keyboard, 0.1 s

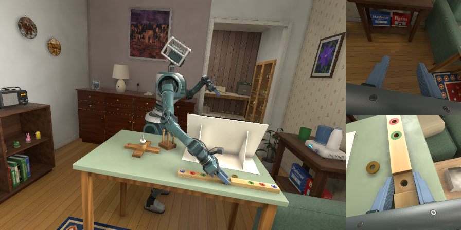R 292 464 716, 76 64 -11, -15 1 -99, 36. L 466 175 1686, 70 65 -30, -40 0 -92, 50. Base. Camera 1264, 2 24 97, 100 -9 0

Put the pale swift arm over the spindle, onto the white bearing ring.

R> r12 s1 x36
